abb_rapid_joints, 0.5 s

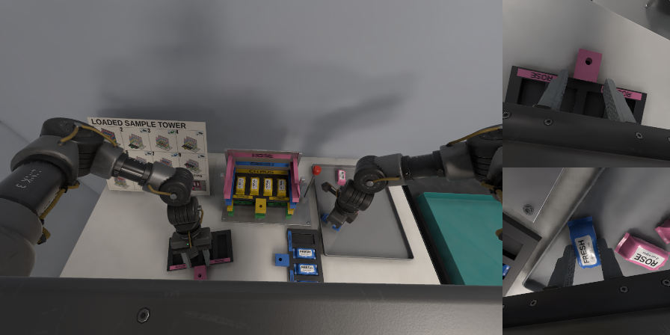R joints 73 38 -125 103 -47 -22 -79, 395 -293 28, 0 0 -100, 76 -65 0, 32. L joints 69 24 -125 109 -53 -1 -1, 241 174 48, -49 -8 -87, -16 99 -1, 50. Torso joints 938. Base. Head 1 56. Camera 121 1 772, 56 1 -83, 2 -100 0
T_ROB_R: MoveAbsJ [73.0,37.8,-125.2,103.2,-47.2,-22.4,-78.7], vmax, fine, tool0;
T_ROB_R: g_MoveTo 31.6;
T_ROB_L: MoveAbsJ [69.1,23.7,-124.7,108.6,-53.3,-1.1,-0.5], vmax, fine, tool0;
T_ROB_L: g_MoveTo 49.6;
Set_torso [938.5];
Set_base [0.0,0.0,0.0];
Set_head [1.0,55.9];

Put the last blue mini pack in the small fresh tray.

T_ROB_R: MoveAbsJ [75.3,38.7,-124.6,106.4,-49.7,-22.3,-76.0], vmax, fine, tool0;
T_ROB_R: g_MoveTo 25.3;
